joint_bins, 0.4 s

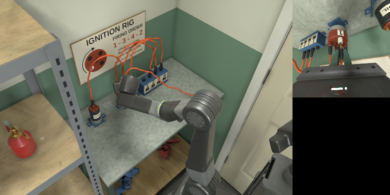R joints 1 18 91 -38 42 61, 599 -150 170, 53 -42 -74, 63 78 0, 14. Torso joints 256. Camera 3 534 1099, 37 -56 -74, -83 -56 1

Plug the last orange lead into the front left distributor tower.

129 130 129 122 122 130 0 128
